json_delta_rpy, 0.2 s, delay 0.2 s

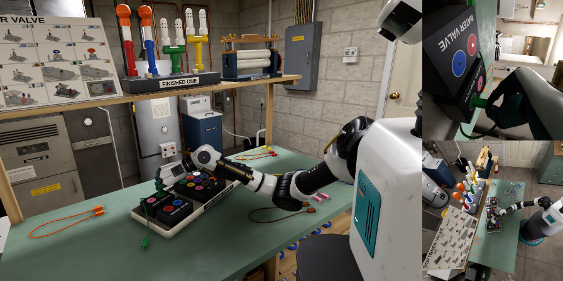R 633 -381 91, 74 -28 -61, 42 91 9, 0, tips 13 40 123, 16 56 125, 7 45 63, -10 43 57, -22 41 51. Base. Camera 229 357 547, 24 -92 -32, -97 -23 -6

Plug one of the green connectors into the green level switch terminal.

{"arm": {"position": {"x": 1.3, "y": 1.6, "z": 8.5}}}
